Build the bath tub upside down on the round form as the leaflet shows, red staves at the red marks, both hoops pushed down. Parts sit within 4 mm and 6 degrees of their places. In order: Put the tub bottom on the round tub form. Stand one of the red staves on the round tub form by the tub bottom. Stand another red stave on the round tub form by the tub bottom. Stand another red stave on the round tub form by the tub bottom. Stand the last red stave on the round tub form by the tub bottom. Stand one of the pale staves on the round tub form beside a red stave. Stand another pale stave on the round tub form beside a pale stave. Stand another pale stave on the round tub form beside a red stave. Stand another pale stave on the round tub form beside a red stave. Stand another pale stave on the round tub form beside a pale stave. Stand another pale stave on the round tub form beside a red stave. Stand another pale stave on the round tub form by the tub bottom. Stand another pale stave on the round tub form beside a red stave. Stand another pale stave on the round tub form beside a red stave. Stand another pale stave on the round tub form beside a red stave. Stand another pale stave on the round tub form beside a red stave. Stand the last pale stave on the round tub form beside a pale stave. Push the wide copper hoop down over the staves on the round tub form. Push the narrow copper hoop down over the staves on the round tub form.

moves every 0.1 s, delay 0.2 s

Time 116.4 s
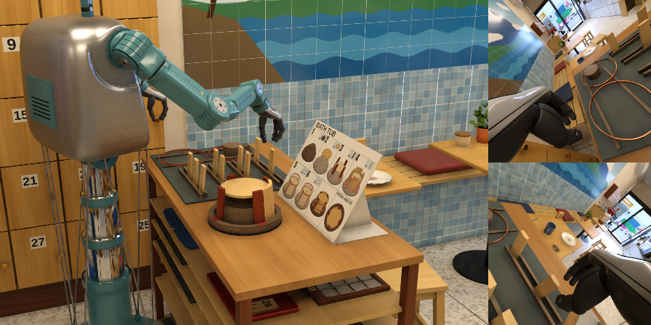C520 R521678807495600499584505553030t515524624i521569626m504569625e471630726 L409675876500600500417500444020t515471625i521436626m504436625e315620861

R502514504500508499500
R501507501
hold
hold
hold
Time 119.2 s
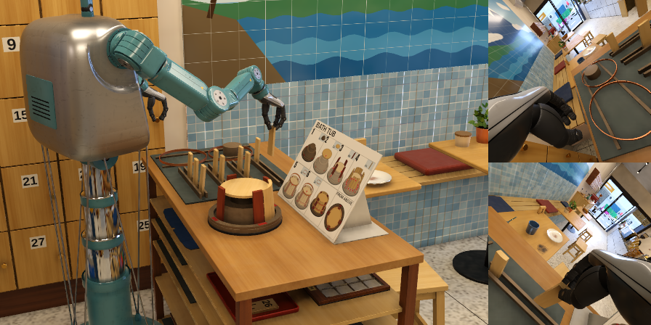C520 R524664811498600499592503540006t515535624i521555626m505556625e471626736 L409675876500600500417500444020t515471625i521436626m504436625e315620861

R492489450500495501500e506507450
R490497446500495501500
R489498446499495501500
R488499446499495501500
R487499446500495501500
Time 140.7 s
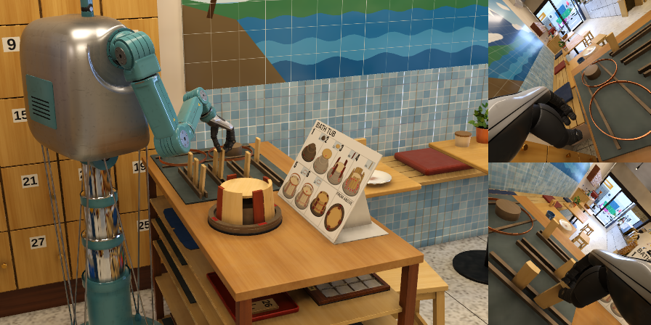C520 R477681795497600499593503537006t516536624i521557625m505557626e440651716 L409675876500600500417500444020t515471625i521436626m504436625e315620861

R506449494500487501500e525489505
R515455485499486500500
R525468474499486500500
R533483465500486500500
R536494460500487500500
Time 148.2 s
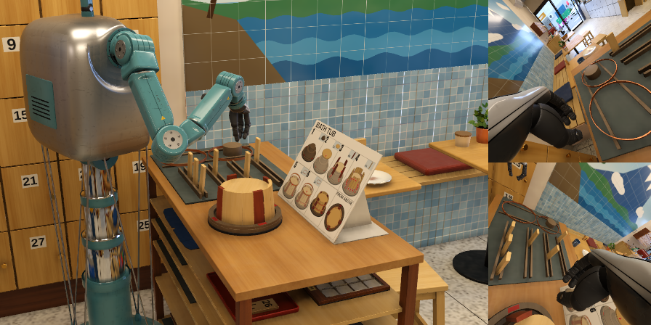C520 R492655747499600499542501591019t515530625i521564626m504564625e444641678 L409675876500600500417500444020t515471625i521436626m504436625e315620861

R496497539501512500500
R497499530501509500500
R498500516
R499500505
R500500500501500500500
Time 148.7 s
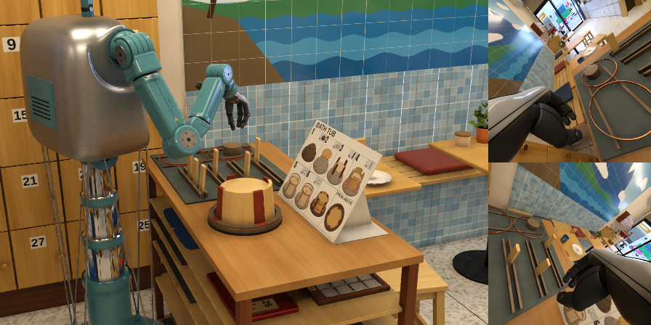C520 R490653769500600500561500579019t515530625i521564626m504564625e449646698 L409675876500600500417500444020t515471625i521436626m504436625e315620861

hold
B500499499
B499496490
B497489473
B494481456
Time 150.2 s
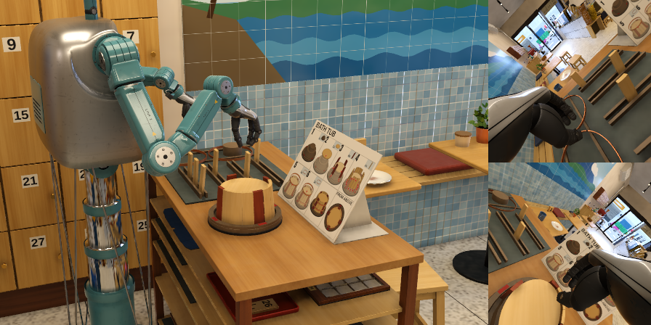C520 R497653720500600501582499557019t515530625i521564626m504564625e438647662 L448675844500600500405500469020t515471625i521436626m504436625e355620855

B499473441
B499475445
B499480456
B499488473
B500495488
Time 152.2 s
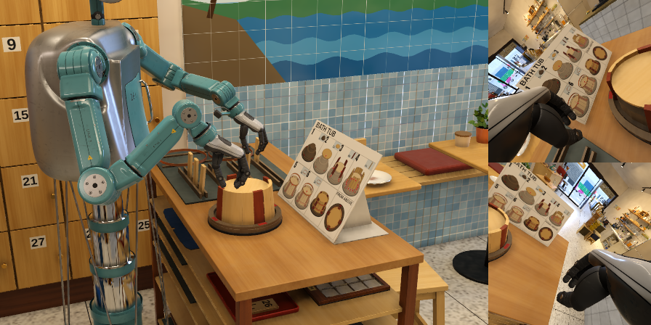C520 R486653632500600500600500510019t515530625i521564626m504564625e406647611 L504675764500600500402500519020t515471625i521436626m504436625e428620820

hold
hold
hold
L504500509500496500500t500503500i500497500m500497500
L509500521500492500500t500505500i500495500m500495500
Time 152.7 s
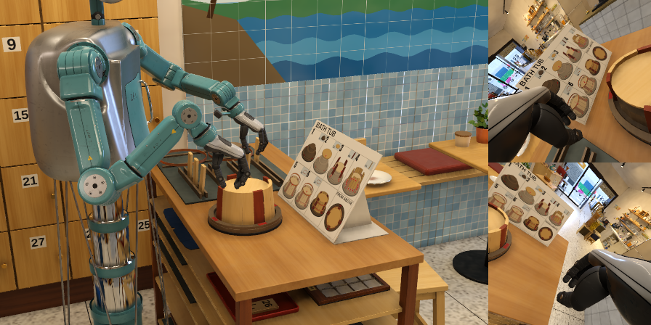C520 R486653632500600501600500510019t515530625i521564626m504564625e406647610 L504675764500600500402500519020t515471625i521436626m504436625e428620820

L513500536500487501500
L513500547500483501500
L507501553500481501500
L498502554500481501500
L484504551500481501500
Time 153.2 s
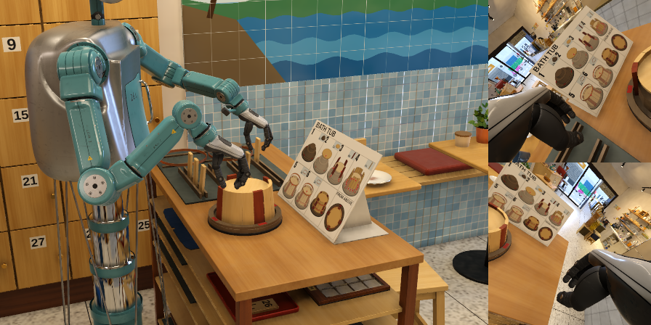C520 R486653632500600501600500510019t515530625i521564626m504564625e406647610 L508675775499600500400499505029t515475625i521431626m504431625e426617822

L475507543500481501500
L479515527500486501500
L489522512501491501500
L497517504
L500508500
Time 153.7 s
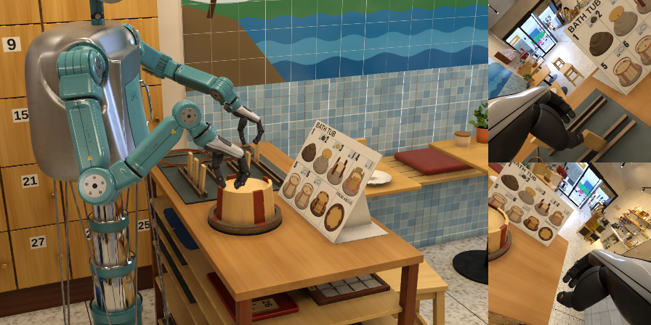C520 R486653632500600501600500510019t515530625i521564626m504564625e406647610 L501679801497600498405497469030t515476625i521431626m504431625e417611829

L500502500500500500500
hold
hold
hold
L499505500t500492500i500506500m500505500
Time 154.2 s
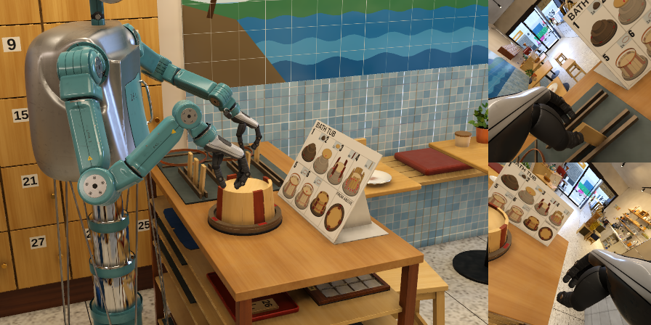C520 R486653632500600501600500510019t515530625i521564626m504564625e406647610 L500683802497600499406497466030t515476625i521431626m504431625e417614828

L499511500
L499514499t500493500i500506500m500505500
L500512499t500494500i500506500m500506500e503504497
L500507500t500494500i500506500m500505500
L501502501500500500500t500494500i500506500m500506500
Li500506500m500506500
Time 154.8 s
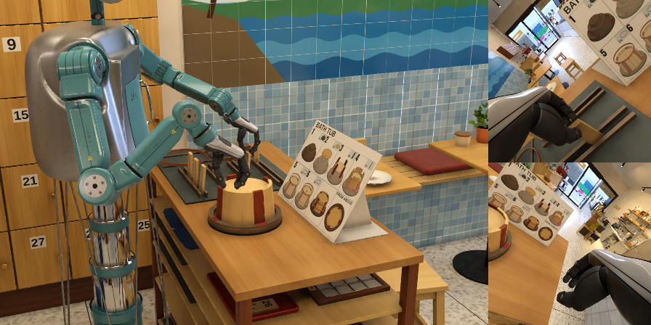C520 R486653632500600501600500510019t515530625i521564626m504564625e406647610 L500689802497600499406496466014t515467625i521438626m504437626e417616826

Lt500496498i500503499m500501499
Lt501489496i500506497m501501498
Lt502484494i499508496m501503498
L500498500t502483494i499510496m500505498
L500490500
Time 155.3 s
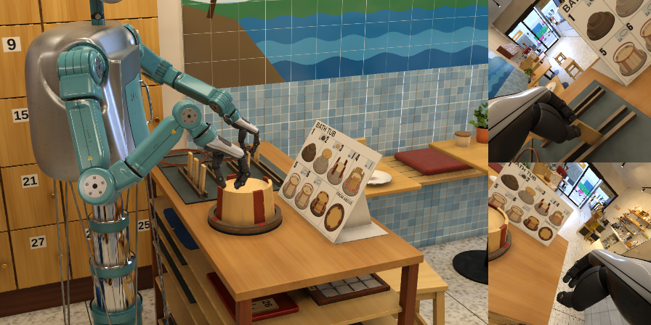C520 R486653632500600501600500510019t515530625i521564626m504564625e406647610 L500689802497600499406496466008t515464625i521443626m504441625e417616826

L500480499500502500500
L502471496500512500500
L505468493500523500500
L509476485500530500500
L513487477500534500500
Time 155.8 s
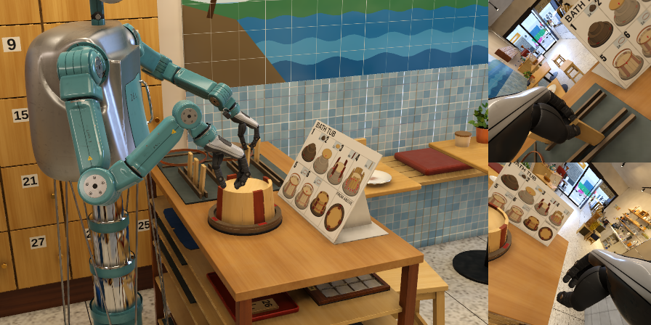C520 R486653632500600501600500510019t515530625i521564626m504564625e406647610 L501682801497600499404497472006t515463624i521442626m504441625e417611829

L515493471499535500500
L514496469499535500500
L511498468500535500500
L509498468500536500500
L506498467500536500500
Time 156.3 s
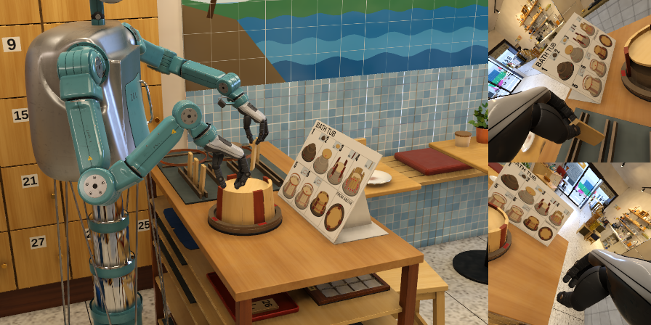C520 R486653632500600500600500510019t515530625i521564626m504564625e407647610 L506674791496600501403496525006t515463624i521442626m504441625e423608828

L504498466500536500500
L501499466500535500500
L498499466500535500500
L496499466500536500500
L495499466500536500500
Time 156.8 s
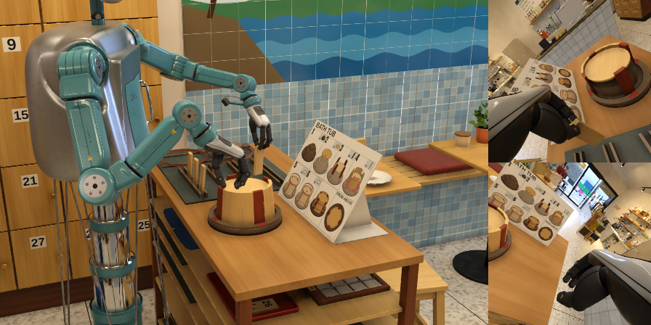C520 R486653632500600500600500510019t515530625i521564626m504564625e407647610 L510673772498600503444496583006t515463624i521442626m504441625e435613820

L493499467500535500500
L491500467500534500500
L489503465500529500500
L488507465500523500500
L491515474500513500500
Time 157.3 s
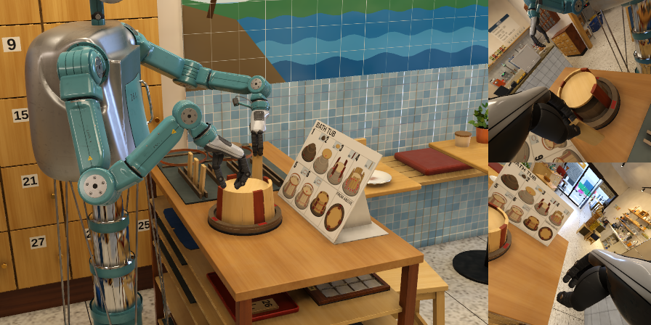C520 R486653632500600500600500510019t515530625i521564626m504564625e407647610 L507673754500600503505497600006t515463624i521442626m504441625e448616806

L494521484
L497516493
L499507498
hold
hold
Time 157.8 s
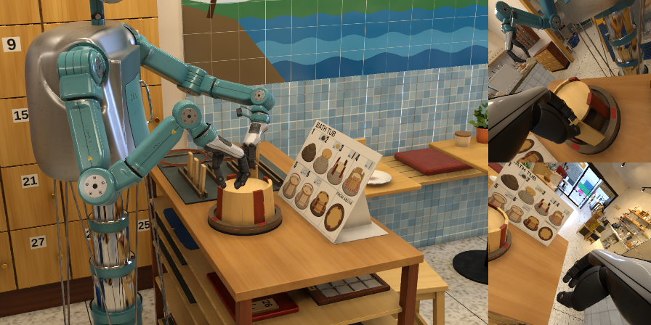C520 R486653632500600500600500510019t515530625i521564626m504564625e407647610 L502680742501600503527497596006t515463624i521442626m504441625e452620797

Lt501485495
hold
hold
L499503497500499499500
L498507493499499499500
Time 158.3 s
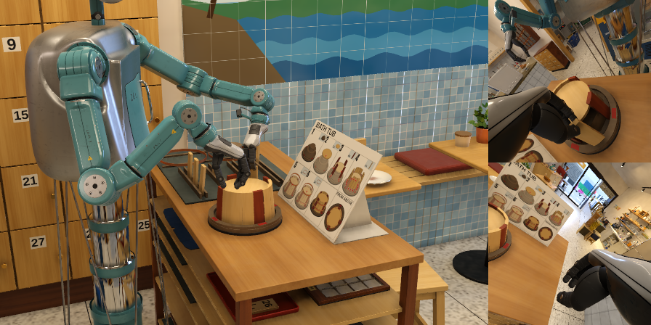C520 R486653632500600501600500510019t515530625i521564626m504564625e406647610 L502680742501600503526497596006t515463624i521442625m504441625e452621797

L497508492499499499500
L498507492
L499508495
L499509498
L500506500e501499499
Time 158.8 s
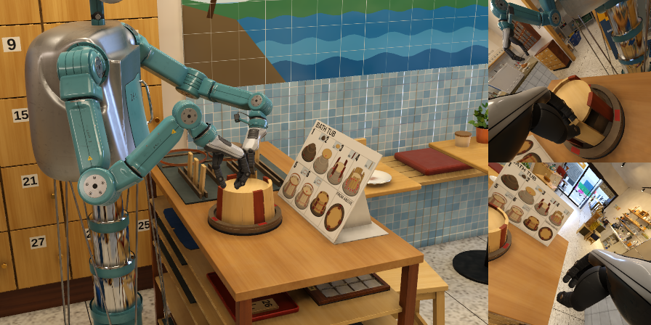C520 R486653632500600501600500510019t515530625i521564626m504564625e406647610 L502684738502600502525497597006t515463624i521442625m504441625e451622796

L500503500
hold
hold
hold
Lt501493498i500505498m500503499
Lt500501500i500501500m500501500
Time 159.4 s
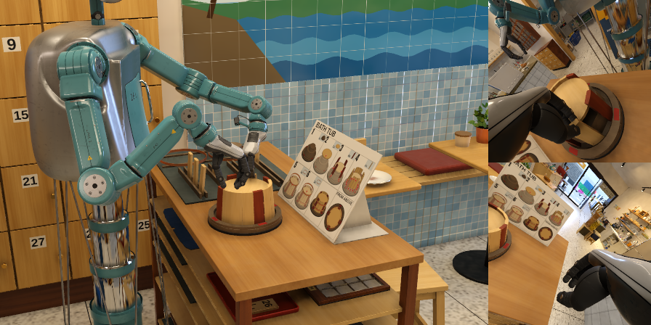C520 R486653632500600501600500510019t515530625i521564626m504564625e406646610 L501686738502600502525497597006t515463624i521442625m504441625e451623796

Li500499500m500499500
Lt500501500i500498500m500498500
Lt500501500i500497500m500497500
Lt500502500i500497500m500497500
Lt500506500i500495500m500495500
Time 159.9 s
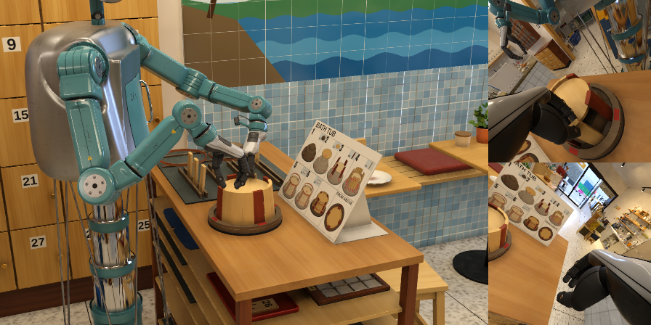C520 R486653632500600501600500510019t515530625i521564626m504564625e406647610 L501686738502600502525497597010t515465625i521440626m503440626e451623796

Li500497500m500497500
hold
Lm501500500
hold
hold
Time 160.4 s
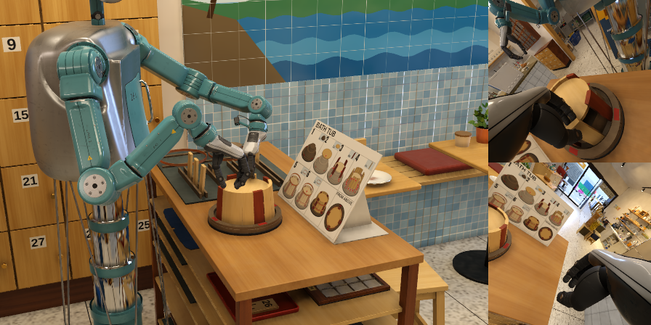C520 R486653632500600501600500510019t515530625i521564626m504564625e406647610 L501686738502600502525497597021t515471625i521436626m504435626e451623796

L500490500t501501500i500498500m500499500
L501480502500498500500t501505500i500495500m500496500
L507476514500489500500m500496500
L514478528500480500500
L521486540500474501500
L524495546500472501500
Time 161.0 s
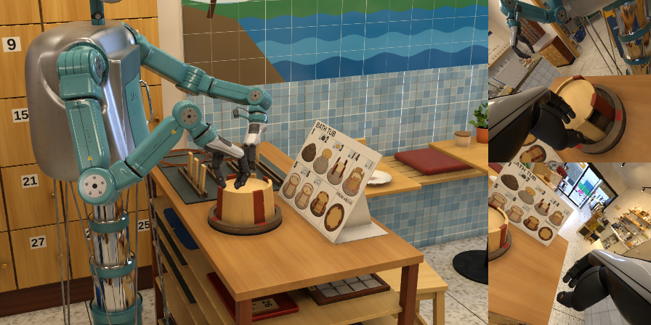C520 R486653632500600501600500510019t515530625i521564626m504564625e406646610 L503678742502600503514497599029t515475625i521431626m504432626e450620799

L525500549500471500500
L525501549500471500500
L525500550500471500500
L524500551500471500500e493491513
L521500551501472500500
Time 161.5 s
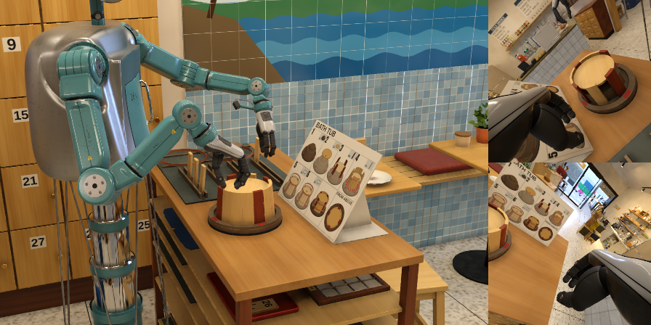C520 R486653632500600501600500510019t515530625i521564626m504564625e406647610 L516676767499600503463497593030t515476625i521431626m504431626e444617810

L517500552501472500500
L512500553500471499500
L508501555500471499500
L502501555500472500500
L498500555501472500500
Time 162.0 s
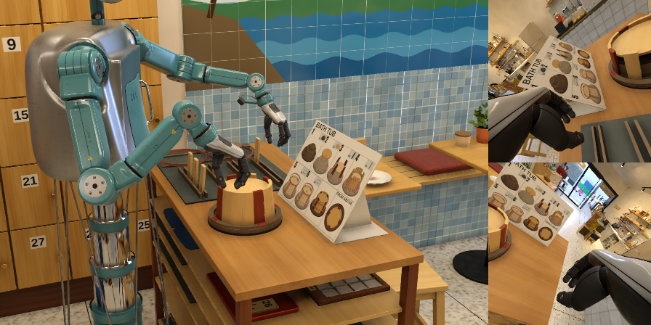C520 R486653632500600501600500510019t515530625i521564626m504564625e406647610 L525676795498600502421497561030t515476625i521431626m504431626e440613816

L493500554501471500500
L488501553500471500500
L483501553500471500500
L480501551500472500500e480486516
L478503549500472500500
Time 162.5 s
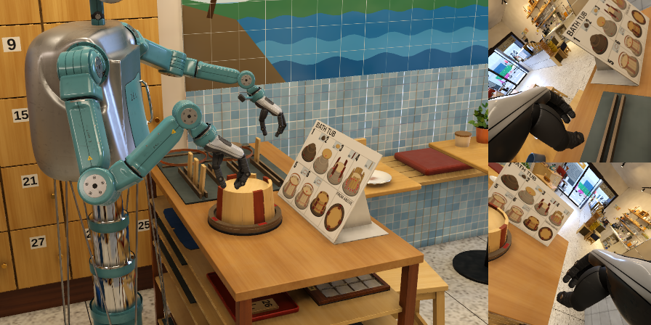C520 R486653632500600501600500510019t515530625i521564626m504564625e406647610 L523676821497600501402497518030t515476625i521431626m504431626e432609824

L478507545500473500500
L483514531500479500500
L491519516500487500500
L497515506500494500500
L500507502
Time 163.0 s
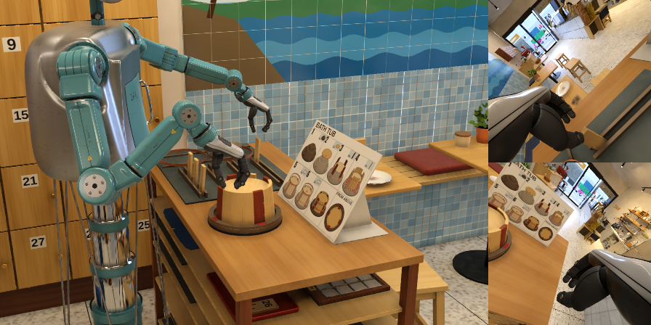C520 R486653632500600501600500510019t515530625i521564626m504564625e406647610 L512680845497600498405497469030t515476625i521431626m504431626e423605829

L500502500
hold
hold
L500505500501499501500t500492500i500506500m500506500
L499511500
L499513500t500493500i500507500m500506500
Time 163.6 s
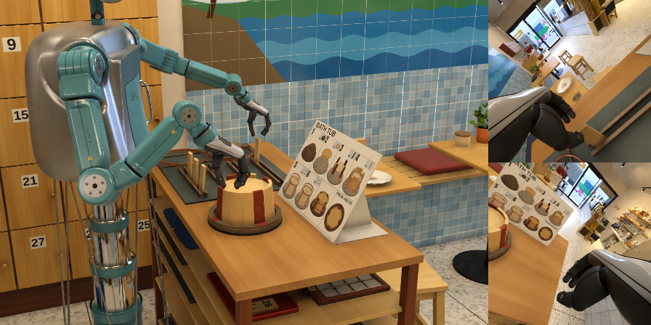C520 R486653632500600501600500510019t515530625i521564626m504564625e406647610 L511683846497600498406497466030t515476625i521431626m504431626e424607828

L500512500t500494500i500507500m500506500
L500508500t500495500i500506500m500506500
L500503500t500494499i500507499m500506499
Lt500498499i500507499m500506499
Lt500496498i500503499m500501499
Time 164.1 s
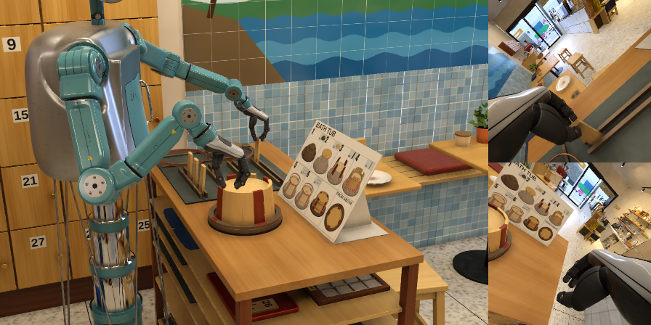C520 R486653632500600501600500510019t515530625i521564626m504564625e406647610 L511689846496600499406496465010t516466625i521441626m504441626e425610826

Lt500489497i500505498m500502499
Lt501483495i499507497m500503499
L500498500t501483495i499509497m500504498
L500490500i499510496m500506497
L501481499501502500500
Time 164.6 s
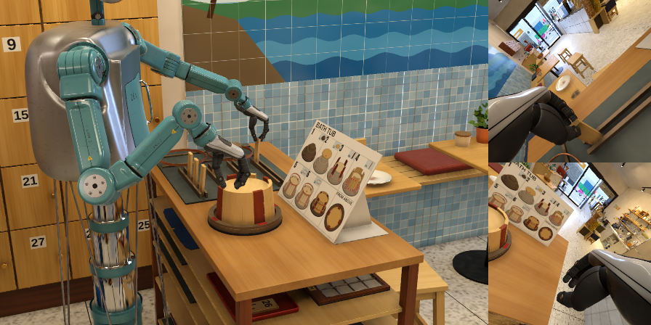C520 R486653632500600501600500510019t515530625i521564626m504564625e406647610 L511689846496600499406496465007t515464624i521443626m504442626e425610826

L505470493500511500500
L511466484500521500500
L519474472500528500500
L525488462499532501500
L527496456499534501500
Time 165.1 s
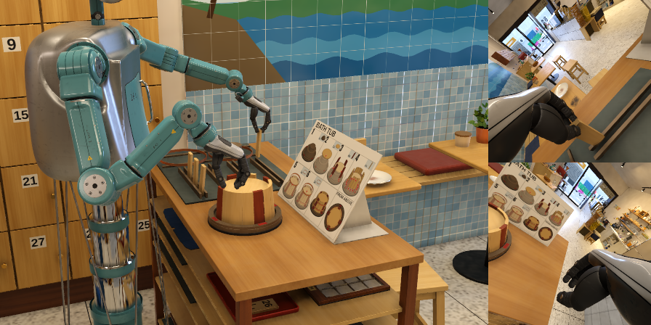C520 R486653632500600501600500510019t515530625i521564626m504564625e406647610 L513678843496600500402496480006t515464625i521443626m504443625e424605829

L525498454500535500500
L521498453500534500500
L518498452500534500500
L515498451500534500500
L511498450500534500500
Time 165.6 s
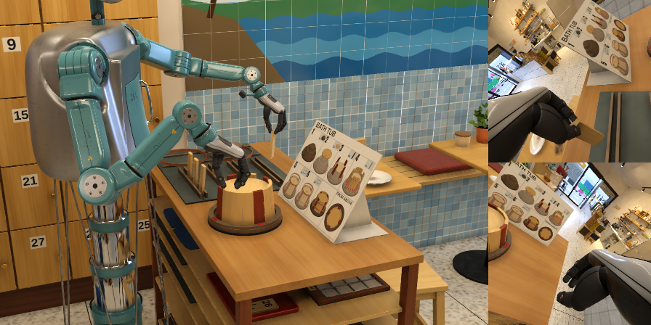C520 R486653632500600500600500510019t515530625i521564626m504564625e406647610 L526674820496600502408496540006t515464625i521443625m504443625e438610819

L506499449500534500500
L501499449500534500500
L496499449500534500500
L492500449500534500500
L488500450500534501500
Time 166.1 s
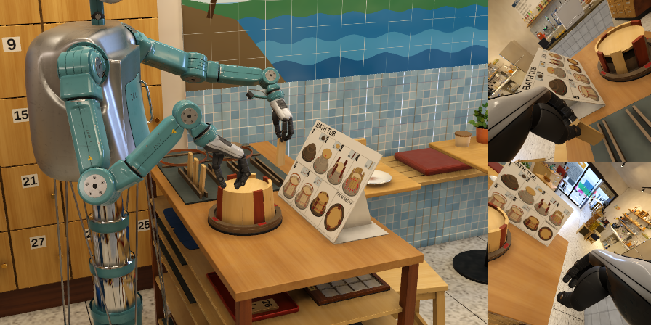C520 R486653632500600500600500510019t515530625i521564626m504564625e406647610 L531673793498600504449496586006t515464625i521443625m504443625e454610804

L485500451500534501500
L482499452500533501500e511499479
L480500452500533501500e509500480
L479500453499534501500e509501476
L479501453499533501500e509502473
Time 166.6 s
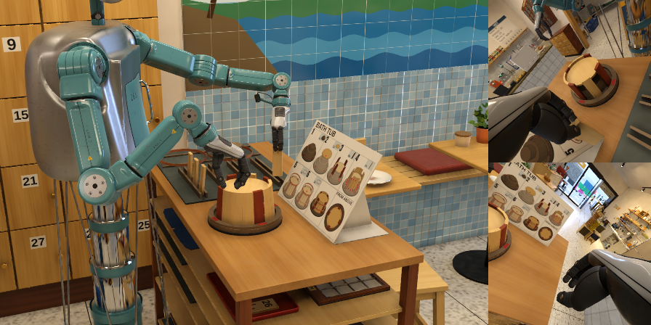C520 R486653632500600500600500510019t515530625i521564626m504564625e406647610 L524673767500600504509496599006t515464625i521443625m504443625e462610791

L480503453500527500500e506504475
L481508456500520500500
L485516470500511500500
L492520484
L497515494
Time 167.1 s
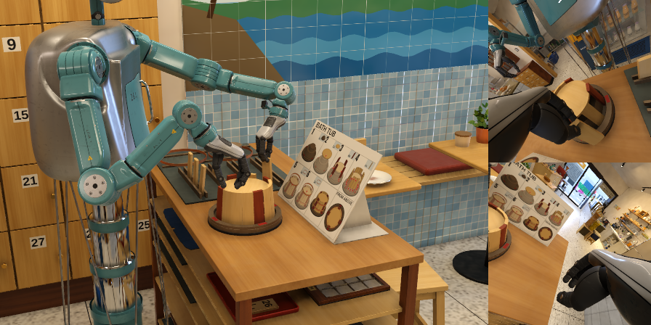C520 R486653632500600500600500510019t515530625i521564626m504564625e406646610 L514675742502600504558496581006t515464625i521443625m504443625e465612779

L499506498499500501500
hold
L500500500500500500500
hold
hold
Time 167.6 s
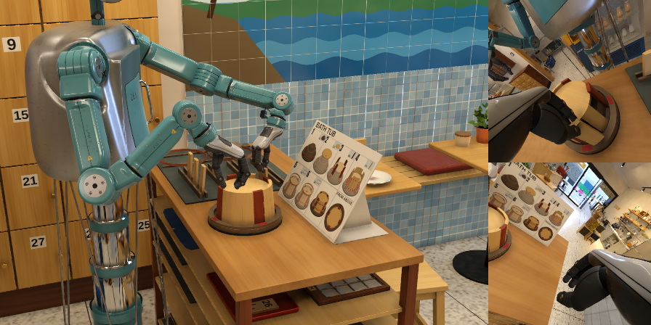C520 R486653632500600501600500510019t515530625i521564626m504564625e406647610 L511681738501600503561497579006t515464625i521443625m504443625e464615774

L498503496501500499500
L495505492501499498500
L494506491
L495506494
L497508496
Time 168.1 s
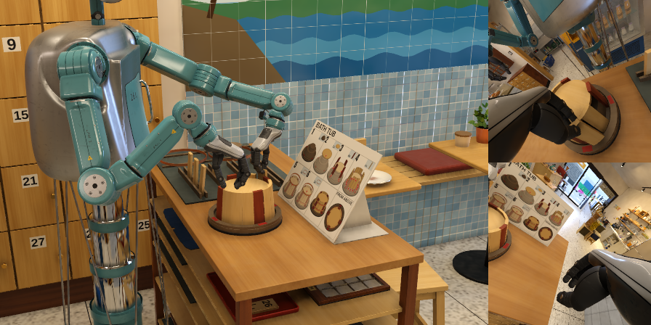C520 R486653632500600501600500510019t515530625i521564626m504564625e406647610 L510682736503600504561495579006t515464625i521443625m504443625e464616775

L499509498
L500506500
L500503500
hold
hold
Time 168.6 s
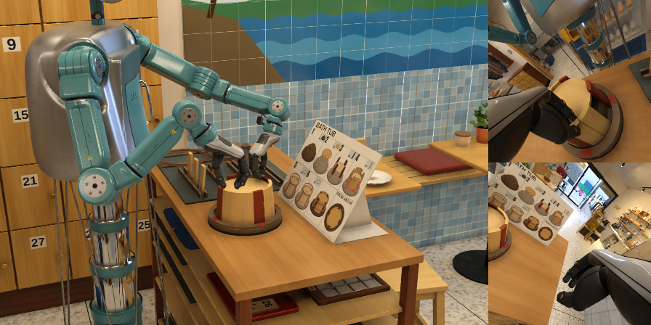C520 R486653632500600501600500510019t515530625i521564626m504564625e406647610 L509686734503600504560495579006t515464625i521443625m504443625e463618774

hold
Lt501492498i500505498m500503499
Lt500499500i500501500m500501500
Lt500501500i500499500m500499500
Lt500501500i500498500m500498500
Lt500502500i500498500m500497500
Lt500502500i500497500m500497500
Lt500505500i500495500m500495500
hold
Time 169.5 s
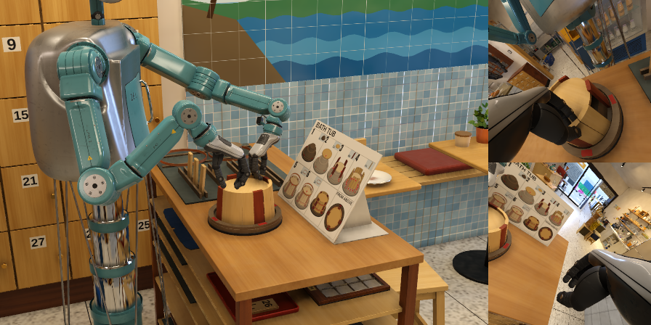C520 R486653632500600501600500510019t515530625i521564626m504564625e406647610 L509686734503600504560495579011t515466625i521441626m504440626e463618774

hold
hold
hold
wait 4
Le499504496
Le498507495
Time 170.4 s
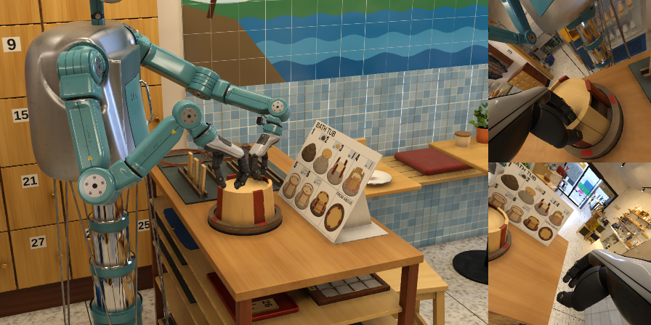C520 R486653632500600501600500510019t515530625i521564626m504564625e406647610 L509686734503600504560495579021t515471625i521436626m504435626e463618774

Le496509494
Le496509493
hold
hold
hold
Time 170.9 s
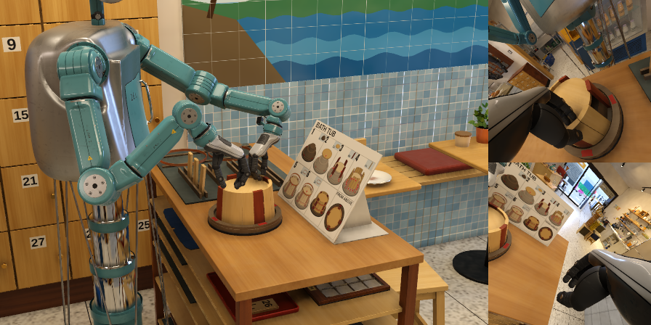C520 R486653632500600501600500510019t515530625i521564626m504564625e406647610 L509686734503600504560495579021t515471625i521436626m504435626e461621772

L500490500t500502500i500497500m500498500
L500481502499498500500t500504500i500495500m500495500e497503509
L496476510499488500500
L490478519500476501500
L486486529500469501500
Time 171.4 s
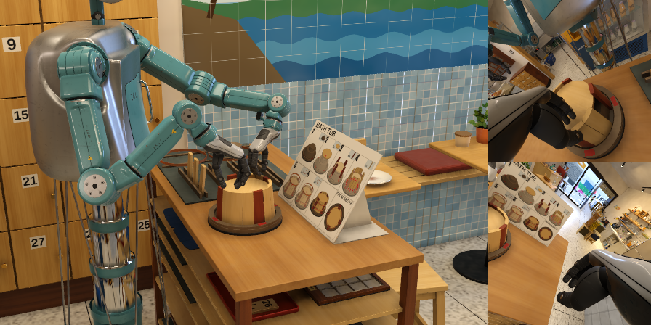C520 R486653632500600501600500510019t515530625i521564626m504564625e406647610 L509682735503600504560495580025t515473625i521433626m504433626e460622773

L483495535500466501500
L481500537499465501500
L481501537499466500500
L482501538500466500500
L482501538500466501500
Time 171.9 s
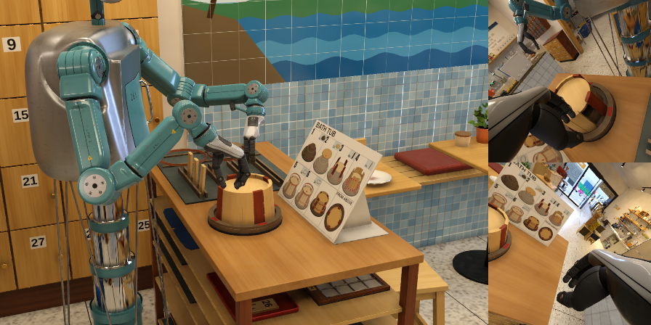C520 R486653632500600501600500510019t515530625i521564626m504564625e406647610 L501676751500600504504496600030t515475625i521431626m504430626e442631796

L481500537499466501500
L481500537500466500500
L482501537500466500500
L482501537500466500500e454495516
L482501538500466500500e455497510
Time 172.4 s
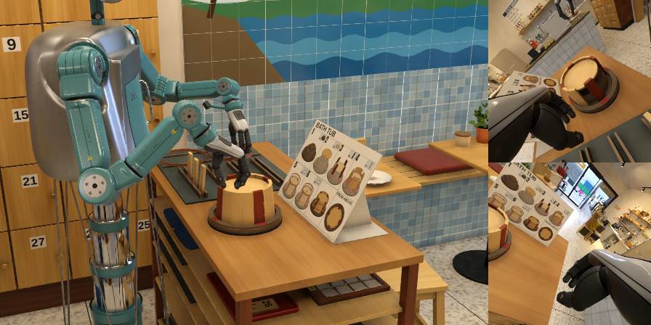C520 R486653632500600501600500510019t515530625i521564626m504564625e406647610 L491676771497600503444496583030t515475625i521431626m504430626e417632814

L482501538500466500500e457498504
L482501537500466500500e460501498
L481501537500466501500e463505491
L481502537500466501500
L481502537501466500500
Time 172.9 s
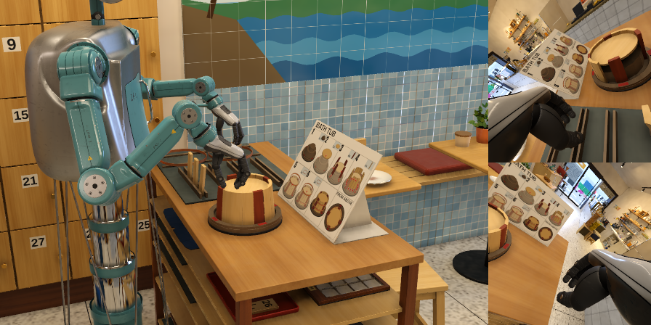C520 R486653632500600501600500510019t515530625i521564626m504564625e406647610 L482676789497600501408497540030t515475625i521431626m504430626e393630818

L482505536501466500500
L484510532500468501500
L489516522500476501500
L494520511501485501500
L498515503501493501500
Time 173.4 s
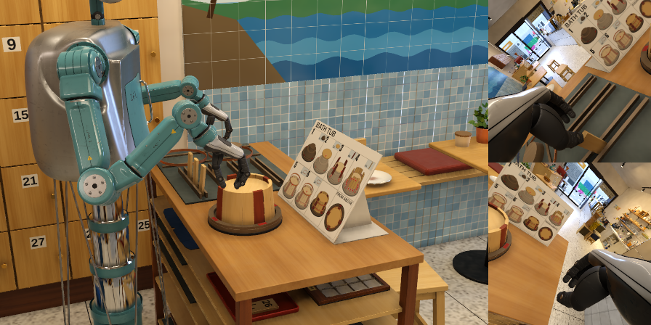C520 R486653632500600501600500510019t515530625i521564626m504564625e406647610 L472679810497600498403496475030t515475625i521431626m504430626e378636809

L500507500
L500502499500499500500
hold
hold
L500500500
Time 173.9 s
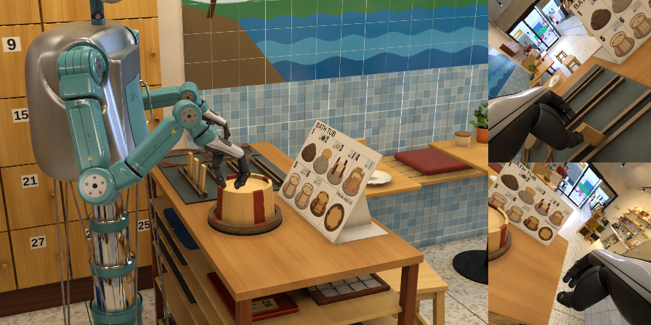C520 R486653632500600501600500510019t515530625i521564626m504564625e406647610 L471684811496600498406496465030t515475625i521431626m504430626e377639804

L500501500t500494500i500504500m500504500
L499505499t500491500i500506500m500506500
L498510498t500492499i500506499m500506499
L499512499t500493499i500507499m500506499
L500512500501501499500t500494500i500506500m500505500
L500508500t500496500m500504500
L499503500500500500500t501500500i500501500m500505500
